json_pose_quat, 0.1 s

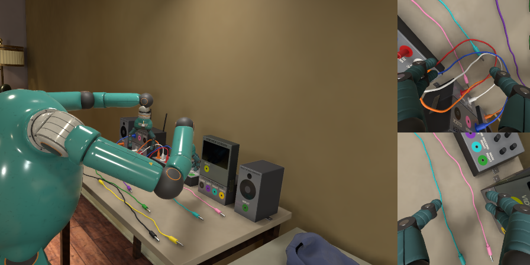R 536 -159 124, 34 34 -88, 90 -39 20, 77, tips 0 -48 145, 12 46 147, -12 46 146. L 539 205 132, -2 7 -100, -82 57 6, 91, tips 0 54 146, 12 -54 147, -12 -54 147. Base. Camera -238 -1085 554, 66 72 -22, 75 -65 9
{"right": {"position": [0.536, -0.159, 0.124], "rotation": [0.043, -0.797, -0.550, -0.245], "gripper": 0.077, "thumb": [0.000, -0.048, 0.145], "index": [0.012, 0.046, 0.147], "middle": [-0.012, 0.046, 0.146]}, "left": {"position": [0.539, 0.205, 0.132], "rotation": [0.004, -0.461, 0.887, 0.035], "gripper": 0.091, "thumb": [0.000, 0.054, 0.146], "index": [0.012, -0.054, 0.147], "middle": [-0.012, -0.054, 0.147]}, "base": [0.000, 0.000, 0.000]}

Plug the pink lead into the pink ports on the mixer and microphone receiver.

{"right": {"position": [0.532, -0.199, 0.123], "rotation": [0.039, -0.784, -0.595, -0.175]}, "left": {"position": [0.537, 0.170, 0.126], "rotation": [-0.003, -0.526, 0.850, 0.035], "thumb": [0.000, 0.055, 0.146]}}
